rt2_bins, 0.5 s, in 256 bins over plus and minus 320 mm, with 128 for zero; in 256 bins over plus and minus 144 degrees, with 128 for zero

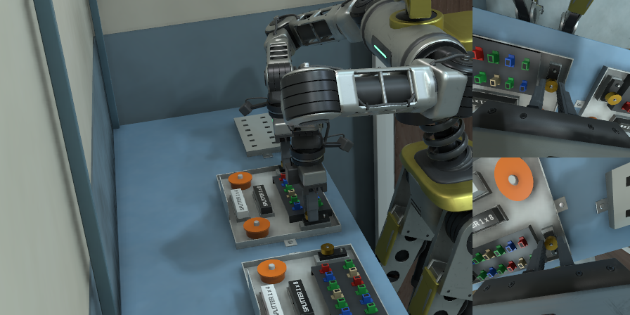R 287 -175 42, 0 0 -100, -14 -99 0, 23. L 287 65 43, 0 0 -100, 0 100 0, 23. Base. Camera 579 1427 897, -10 -88 -46, -98 16 -10

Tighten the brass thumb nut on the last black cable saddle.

0 128 128 128 128 128 104 254 128 128 128 128 128 128 255 128 128 128
